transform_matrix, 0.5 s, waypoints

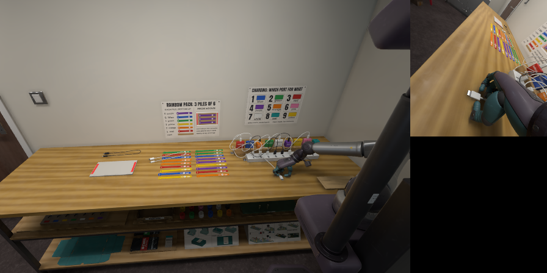R 485 74 7, -5 1 -100, 13 99 0, 15, tips 17 26 106, 17 68 108, 6 44 74, -10 40 66, -22 39 59. Base. Camera -382 535 823, 85 1 -52, 0 -100 0
matrix: -0.991 0.129 -0.047 0.485 0.129 0.992 0.006 0.074 0.047 0.000 -0.999 0.007; gripper: 0.015; thumb: 0.017 0.026 0.106; index: 0.017 0.068 0.108; middle: 0.006 0.044 0.074; ring: -0.010 0.040 0.066; little: -0.022 0.039 0.059
base: 0.000 0.000 0.000

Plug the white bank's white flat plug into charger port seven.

matrix: -0.866 -0.014 -0.499 0.481 -0.011 1.000 -0.010 0.078 0.499 -0.003 -0.866 -0.005; index: 0.017 0.069 0.108; middle: 0.006 0.044 0.073; ring: -0.010 0.040 0.065; little: -0.021 0.039 0.059
